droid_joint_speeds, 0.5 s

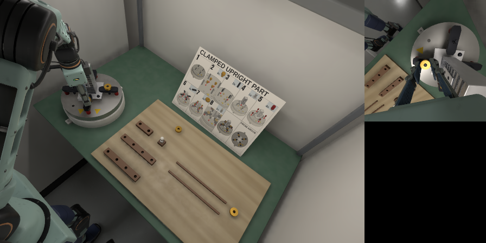R joints -4 38 43 106 -34 49 -92, 414 287 137, 1 0 -100, 42 91 1, 29. Torso joints 441. Base. Camera 203 -291 821, 48 27 -83, 64 -76 12

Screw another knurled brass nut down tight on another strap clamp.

[-0.34, -0.13, -0.47, -0.01, 0.40, -0.11, 1.70, 0.87, 0.000, 0.000, 0.000, 0.000]
